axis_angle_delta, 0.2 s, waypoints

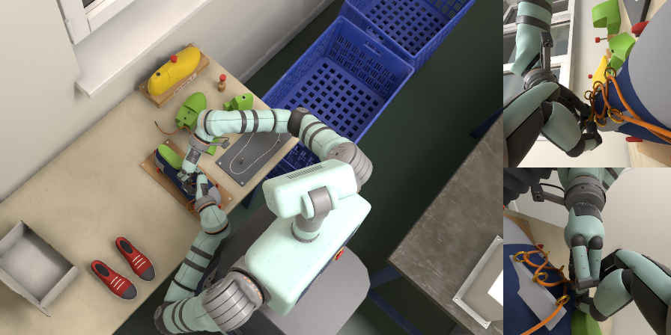R 427 19 898, 20 37 -91, -40 88 26, 0, tips 15 32 90, 16 43 92, 6 38 53. L 419 14 891, 85 16 -50, -40 82 -42, 5, tips 15 -27 91, 15 -52 92, 6 -37 63. Base. Camera 39 414 2436, 15 -34 -93, -74 -66 12

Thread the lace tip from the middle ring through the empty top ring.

right position: 0.2 0.0 0.1; gripper: 0.0; thumb: 0.2 1.5 -1.0; index: 0.3 -1.5 -1.1; middle: 0.0 0.0 0.0
left position: -0.4 0.0 0.4; thumb: 0.0 -0.1 0.0; index: 0.0 0.1 0.0; middle: 0.0 0.0 0.0
base: 0.0 0.0 0.0
